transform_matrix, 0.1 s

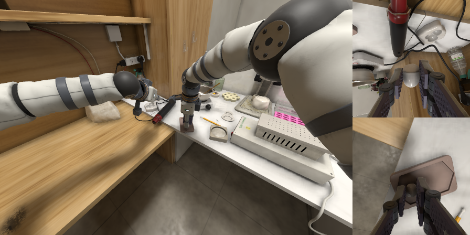R 567 -114 790, 15 -1 -99, 91 -40 14, 15. L 637 32 901, 78 -23 -58, 39 91 17, 24. Camera 146 -10 1156, 78 -10 -61, -12 -99 0
right matrix: 0.395 0.907 0.145 0.567 0.918 -0.397 -0.015 -0.114 0.044 0.139 -0.989 0.790; gripper: 0.015
left matrix: -0.486 0.385 0.784 0.637 0.355 0.907 -0.226 0.032 -0.798 0.168 -0.578 0.901; gripper: 0.024

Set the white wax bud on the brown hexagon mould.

right matrix: 0.387 0.911 0.145 0.567 0.921 -0.389 -0.013 -0.114 0.044 0.139 -0.989 0.787; gripper: 0.031
left matrix: -0.487 0.385 0.784 0.637 0.355 0.907 -0.226 0.032 -0.798 0.168 -0.578 0.901; gripper: 0.022
